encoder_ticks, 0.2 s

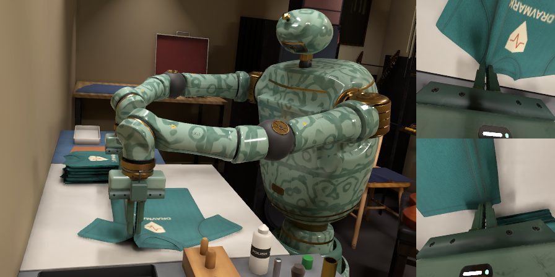R joints 103 17 -97 65 -119 101 -60, 626 -109 44, 0 0 -100, 97 -22 0, 4. L joints 92 7 -53 30 93 -117 -46, 700 189 43, 1 -1 -100, -97 23 -1, 5. Torso joints 213. Base. Camera 975 939 443, -49 -84 -24, -87 48 9
3224,2237,947,2790,696,3192,1370,4,3090,2125,1439,2394,3107,717,1523,5,213,0,0,2048

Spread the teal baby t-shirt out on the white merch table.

3248,2238,947,2794,705,3214,1361,0,3099,2136,1448,2429,3128,673,1564,1,213,0,0,2048
